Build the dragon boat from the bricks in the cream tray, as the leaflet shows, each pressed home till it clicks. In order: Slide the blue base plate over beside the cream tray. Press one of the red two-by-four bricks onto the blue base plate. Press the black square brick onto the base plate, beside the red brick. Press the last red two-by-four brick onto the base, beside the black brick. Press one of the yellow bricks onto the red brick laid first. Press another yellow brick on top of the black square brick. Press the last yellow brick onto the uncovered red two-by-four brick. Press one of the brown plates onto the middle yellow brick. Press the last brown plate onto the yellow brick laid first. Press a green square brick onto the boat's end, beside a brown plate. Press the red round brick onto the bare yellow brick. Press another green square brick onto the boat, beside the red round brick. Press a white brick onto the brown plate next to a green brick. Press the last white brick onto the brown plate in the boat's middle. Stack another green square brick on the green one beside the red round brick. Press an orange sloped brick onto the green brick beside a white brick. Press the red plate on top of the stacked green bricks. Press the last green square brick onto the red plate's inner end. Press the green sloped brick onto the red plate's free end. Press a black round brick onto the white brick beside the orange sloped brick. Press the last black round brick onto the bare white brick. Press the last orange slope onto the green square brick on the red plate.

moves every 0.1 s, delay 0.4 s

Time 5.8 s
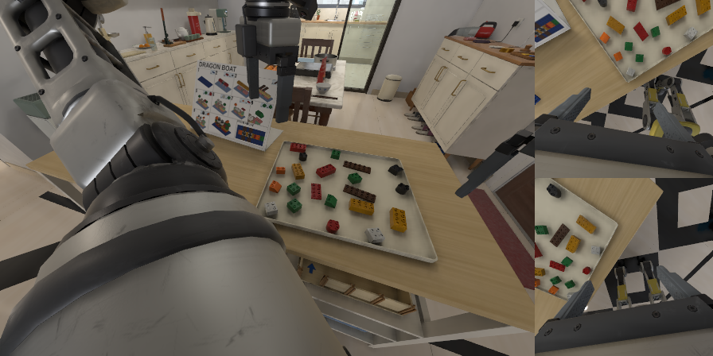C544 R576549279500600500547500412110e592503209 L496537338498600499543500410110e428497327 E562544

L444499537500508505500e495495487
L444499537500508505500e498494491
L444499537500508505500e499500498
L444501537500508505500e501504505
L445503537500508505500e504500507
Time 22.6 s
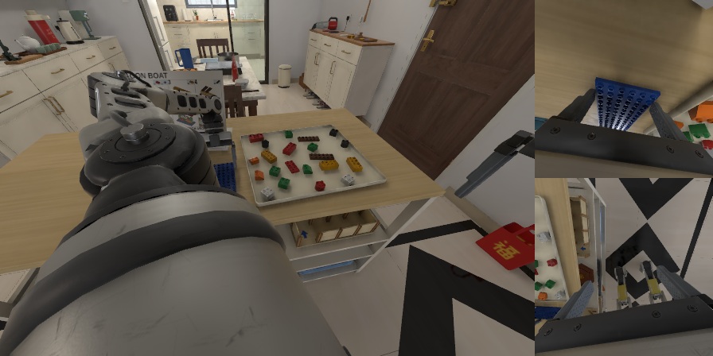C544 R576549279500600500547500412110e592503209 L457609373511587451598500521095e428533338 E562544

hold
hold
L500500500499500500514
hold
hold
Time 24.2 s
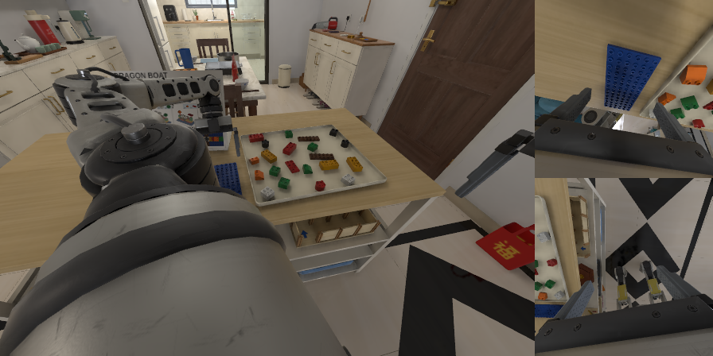C544 R576549279500600500547500412110e592503209 L460592367512587451597500524109e420532331 E562544

hold
hold
hold
B504500500
B514500499
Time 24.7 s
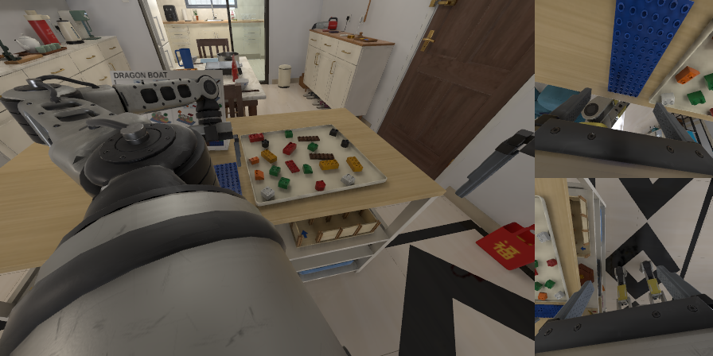C544 R576548279500600500547500412110e592503210 L463589351512587451597500524109e413533321 E562544

B528500497
L501501501500500500500 B541500495
B552500495
B559500494
B562499494
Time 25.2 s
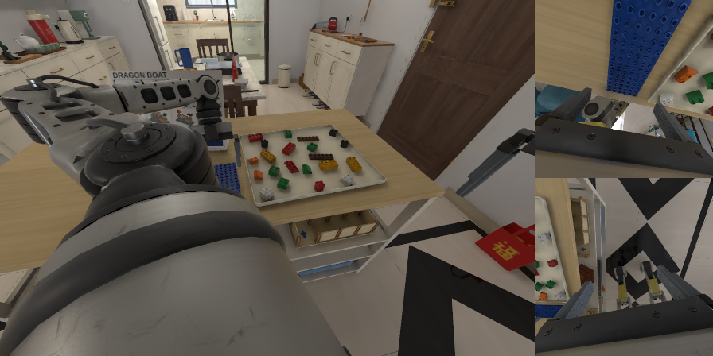C544 R576548279500600500547500412110e592503210 L464589351512586451597500524109e413533321 E562544

B560499494
B555500495
B547500495
B535500496
B521500498
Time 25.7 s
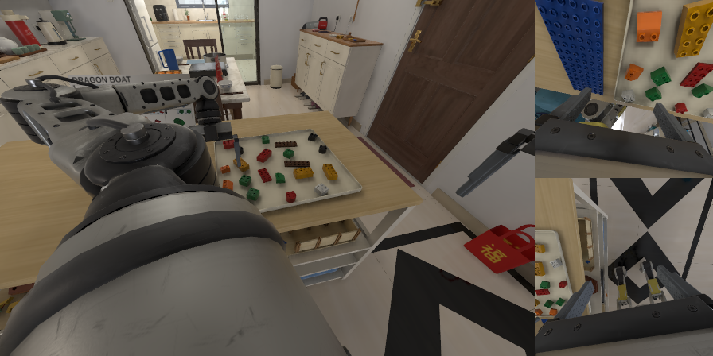C544 R576548279500600500547500412110e592503209 L463589351512586451597500524109e413533321 E562544

B507500501
B500500510
B499500525
B501500541
R500500501 L499500500 B501500555
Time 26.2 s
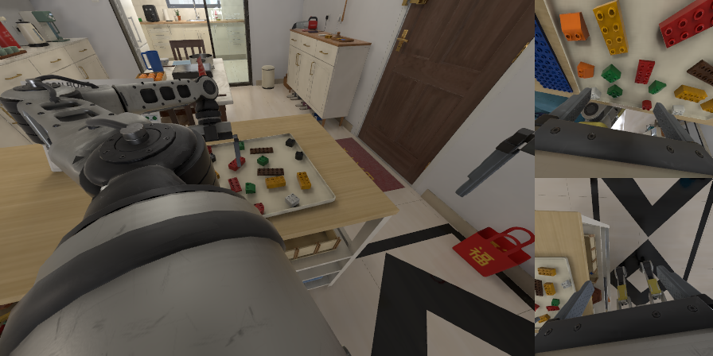C544 R576548279499600500547500412110e591503209 L463589351512586451597500524109e412533321 E562544

R499500501 B501500564
B502500570
B502500572
B501500570
B501500564
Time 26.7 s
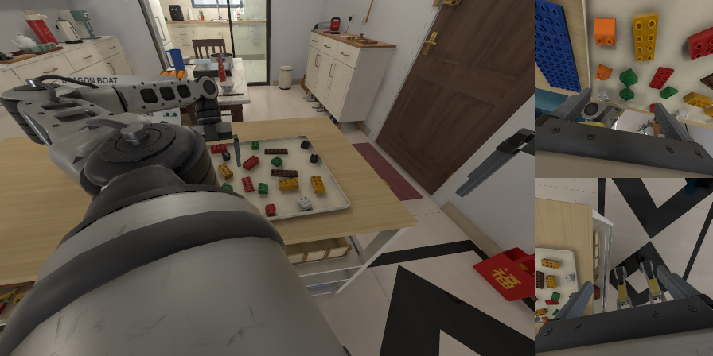C544 R576548279500600500547500412110e592503209 L463589351512586451597500524109e412533321 E562544

B501500555
B501500542
L501500500 B500500527
L501500500 B500500512
R501500499
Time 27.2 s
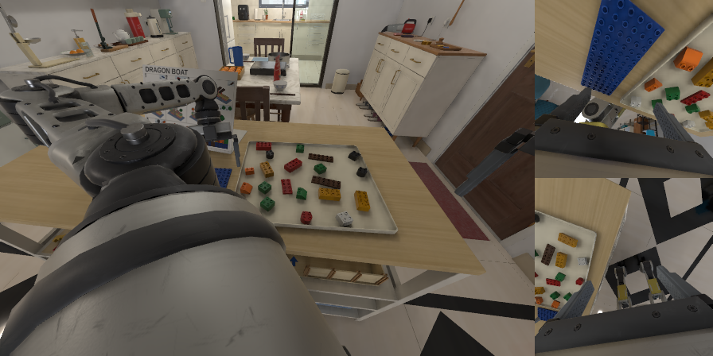C544 R576548279500600500547500412110e592503210 L463589350513586451597499524109e413533321 E562544

L501500500
hold
hold
L514500504503507501460
L530501509506514501460
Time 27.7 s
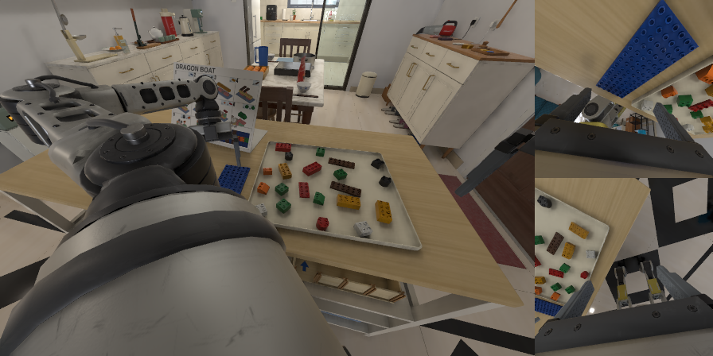C544 R576548279500600500547500412110e592503210 L463589351513586451597499524109e413533321 E562544

L546501514509521501460
L554501517511525500473
L559501518512527499500
L560501518512527498500
L561501519512527497500
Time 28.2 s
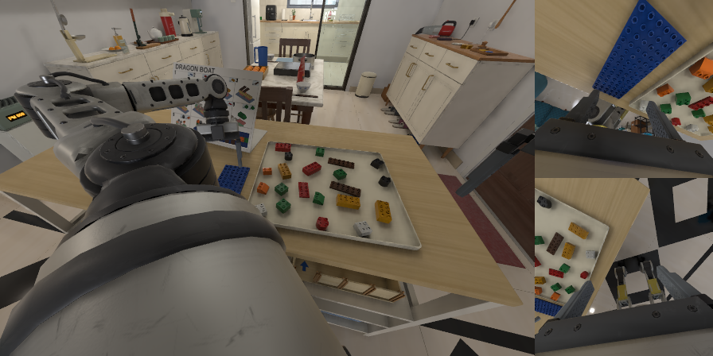C544 R576548279500600500547500412110e592503210 L469589352507588454599500514069e416532326 E562544

L561501519512527495500
L562500519511527494500
Re500500500 L562501519510527493500e550497517
L561503518509526492500
L555505516509524492500
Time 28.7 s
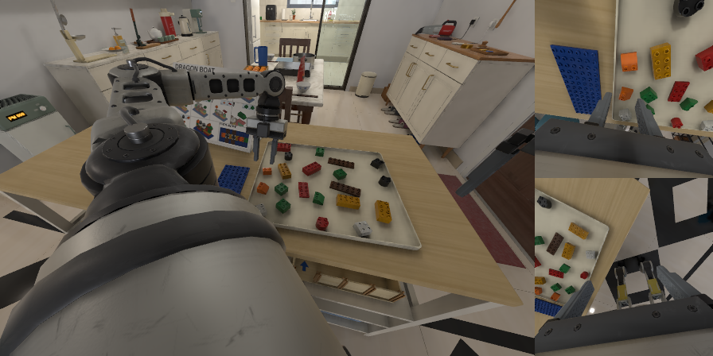C544 R576548279500600500547500412110e592503209 L500590362491596474594500466042e440531346 E562544

L541511512507519493500
L527515508505514495500
L513512505502508497500
L504506502
hold
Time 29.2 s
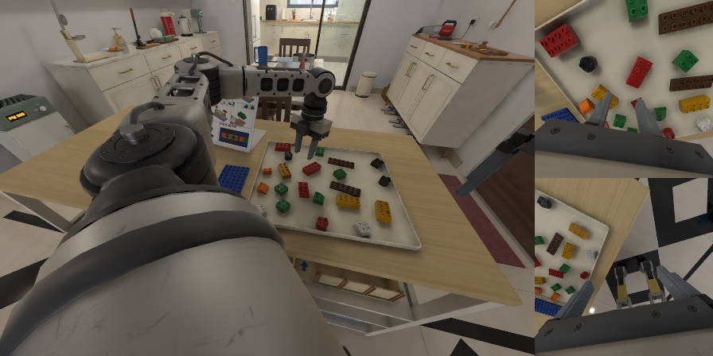C544 R576548279500600500547500412110e592503210 L532591371495600495567500426042e465530354 E562544

L499501500
hold
hold
hold
L500505498501501499500
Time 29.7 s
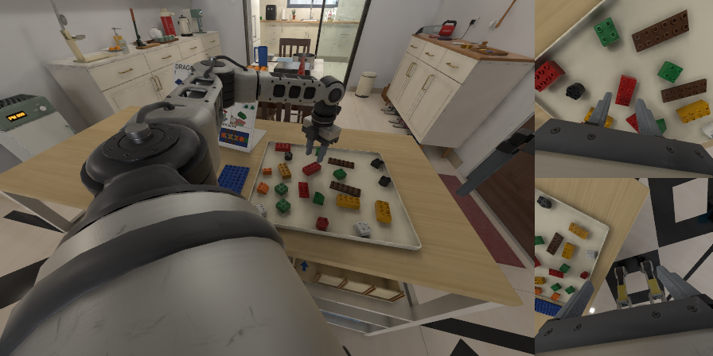C544 R576548279500600500547500412110e592503209 L539596373500600500556500417042e471532355 E562544

L500510497
L500515497
L500518499
L500519500
L500518500
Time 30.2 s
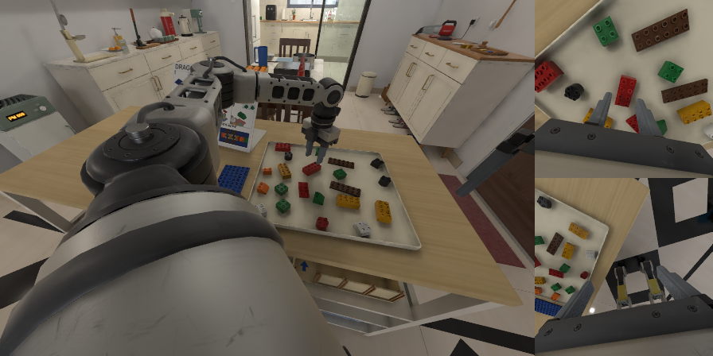C544 R576548279500600500547500412110e592503210 L539597373501600500556500417042e470532355 E562544

L500514500
L500509500
L500504500
hold
hold
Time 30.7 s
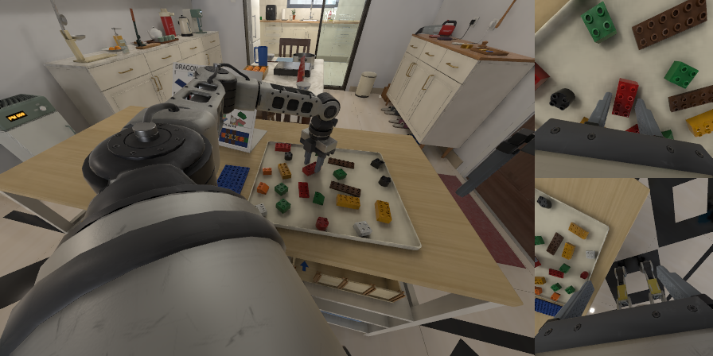C544 R576548279500600500547500412110e592503209 L539607372500600500556500417042e471534355 E562544

L500500500500500500460
L500500500500500500460
L500500500500500500470
hold
L500497500
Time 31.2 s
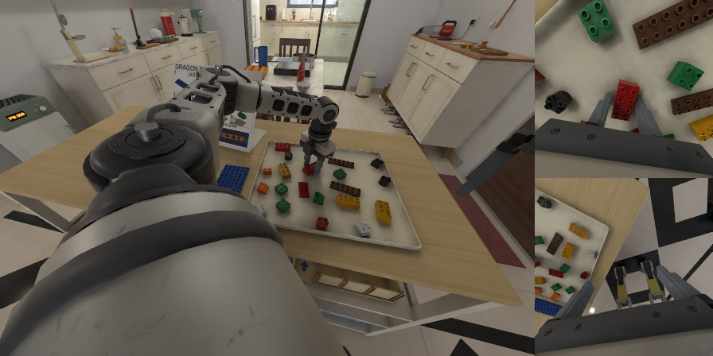C544 R576548279500600500547500412110e592503209 L539608372501600500556500417040e471535355 E562544

L499485500
L495473498500498500500e490490500
L477475490500492500500e473489498
L457485481500487500500
L445494476499484500500
L442499475499483501500
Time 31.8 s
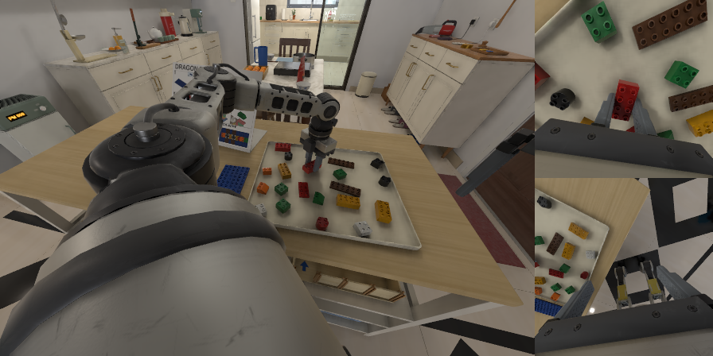C544 R576548279500600500547500412110e592503209 L539604372501600501556500417031e471535355 E562544

L442501475499483501500
L442501475499483501500
L442500475499483500500e445498466
L442500474499484500500e447498459
L442500474500484501500e449499452
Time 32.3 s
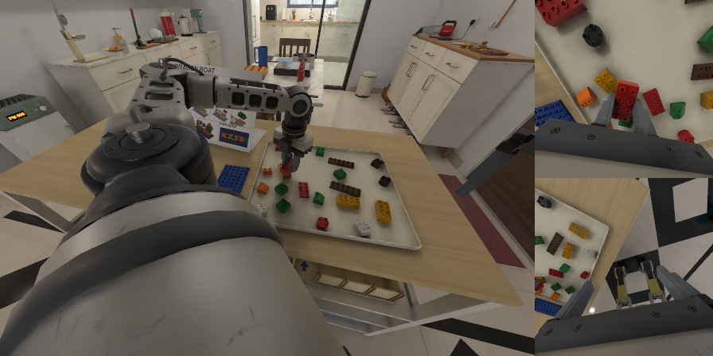C544 R576548279500600500547500412110e592503209 L515598362500600501575500434031e447532349 E562544

L442500475500483501500e454496445
L445501476499484500500e460495441
L450503478499486500500e468493442
L462507483500488501500e480493456
L475511489500491501500e490496473
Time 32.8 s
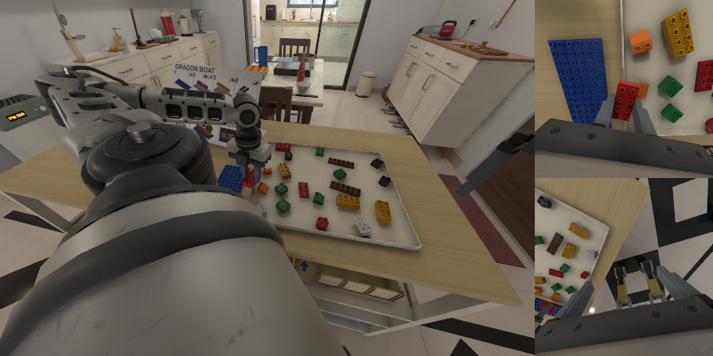C544 R576548279500600500547500412110e592503209 L484598348500600501591500460031e419530329 E562544

L487511495
L496508499
L499505500
L500504500
L500504500
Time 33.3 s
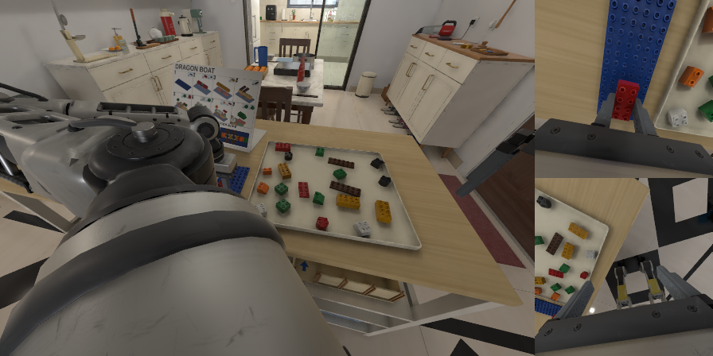C544 R576548279500600500547500412110e592503210 L464602339500600500598500481031e404528304 E562544

hold
L500502501
hold
L500501500
hold
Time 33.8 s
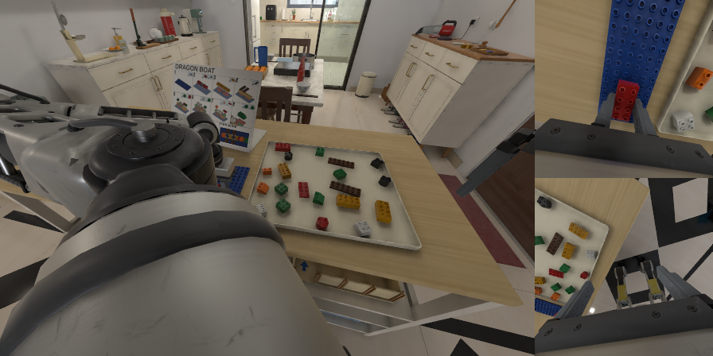C544 R576548279500600500547500412110e592503209 L463604339500600500598500481031e404528303 E562544

hold
L501500500500499500500
L501502499
L502504498500498500500
L502505498
L501504499
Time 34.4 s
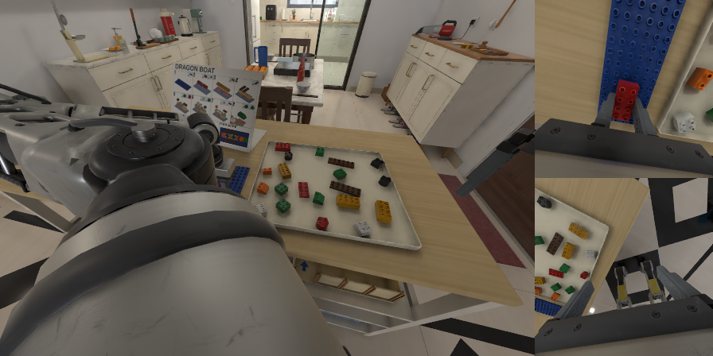C544 R576548279500600500547500412110e592503210 L463605339500600500598500481031e404528304 E562544

L500504500
L500505500
L500507500
L500509500
L500512500
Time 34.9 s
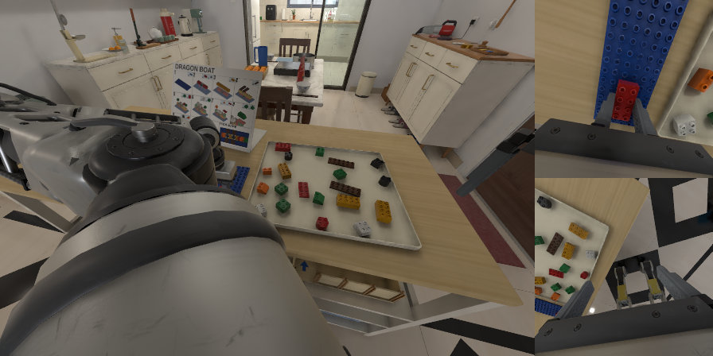C544 R576548279500600500547500412110e592503210 L464607339500600500599500483031e405528305 E562544

L500514500
L500516500e501506504
L500501501
hold
hold
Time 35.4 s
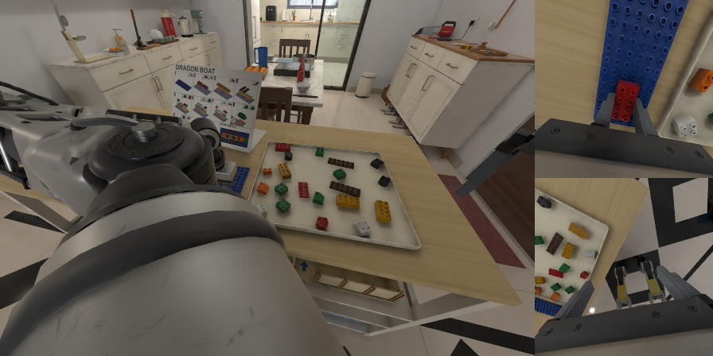C544 R576548279500600500547500412110e592503210 L464607339500600501598501483031e405528306 E562544

hold
hold
hold
hold
hold
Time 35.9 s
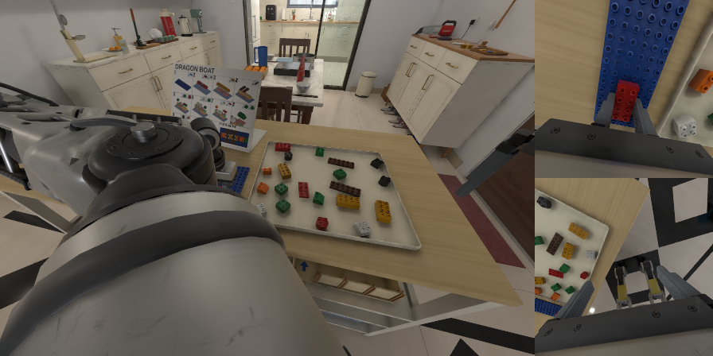C544 R576548279500600500547500412110e592503210 L464607339500600500598500483031e405529305 E562544

L500500499
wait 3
L500496500
L500492500
L500493500
hold
L500501500
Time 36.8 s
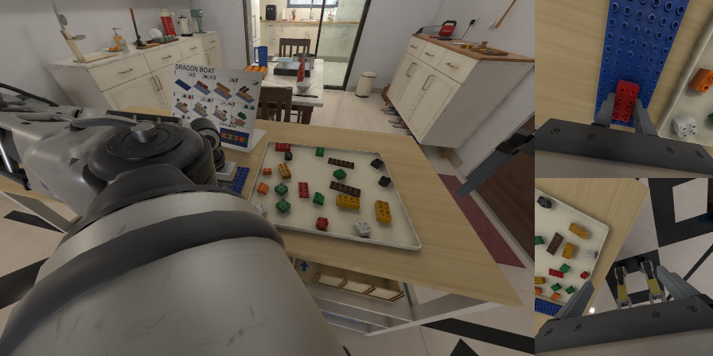C544 R576548279500600500547500412110e592503209 L464607338500600500599500483031e405528305 E562544

L500502500
L500503500
hold
L500502500
hold
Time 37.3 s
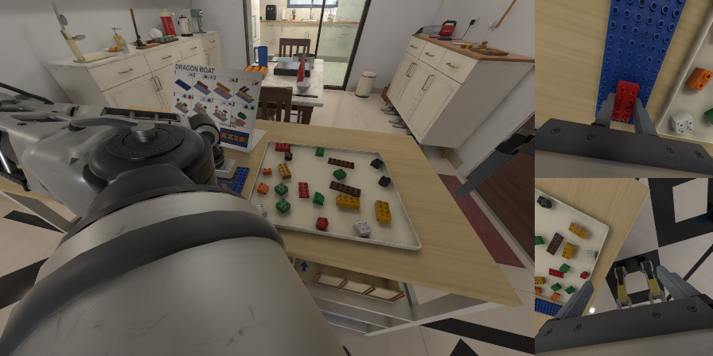C544 R576548279500600500547500412110e592503209 L464605339500600500599500483031e405528304 E562544

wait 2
L500501500
L500502500
L500503500
L500503500
L500504500
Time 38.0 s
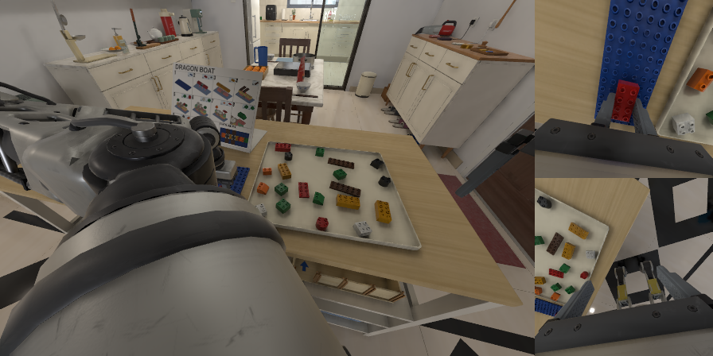C544 R576548279500600500547500412110e592503209 L464606338500600500599500483031e405528305 E562544

L500505500
L500507500
L500509500
L500511500
L500513500
